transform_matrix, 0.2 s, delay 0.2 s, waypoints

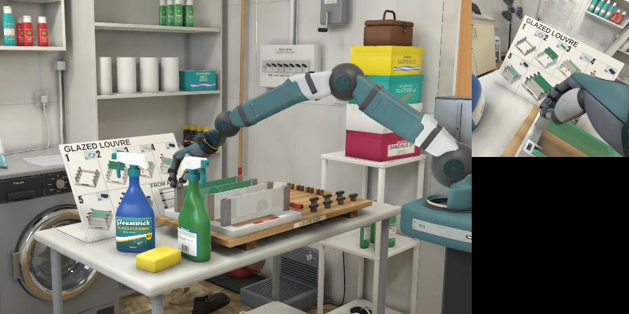R 392 -681 152, 34 -6 -94, 2 -100 7, 8, tips 16 35 124, 21 59 125, 5 58 125. Base. Camera 1458 644 520, -69 -70 -17, -71 70 1
matrix: 0.940 0.023 0.339 0.392 0.046 -0.997 -0.059 -0.681 0.337 0.071 -0.939 0.152; gripper: 0.008; thumb: 0.016 0.035 0.124; index: 0.021 0.059 0.125; middle: 0.005 0.058 0.125
base: 0.000 0.000 0.000

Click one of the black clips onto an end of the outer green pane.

matrix: 0.940 0.019 0.341 0.392 0.037 -0.998 -0.045 -0.681 0.339 0.055 -0.939 0.155; gripper: 0.000; thumb: 0.018 0.059 0.114; index: 0.020 0.044 0.119; middle: 0.005 0.049 0.121
